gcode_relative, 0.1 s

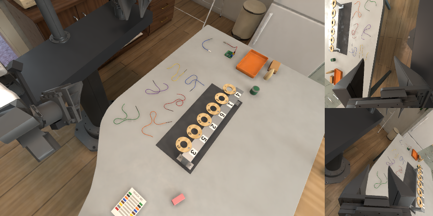R 306 -197 976, -8 88 -47, 82 33 47, 47. L 232 192 980, 46 -35 -82, -89 -17 -43, 75. Camera 702 -359 1439, -24 46 -85, 83 55 7

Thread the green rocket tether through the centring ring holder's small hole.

T1 G91 G1 X17.2 Y5.5 Z-12.4 A-4.8 B3.2 C1.0 S34.7
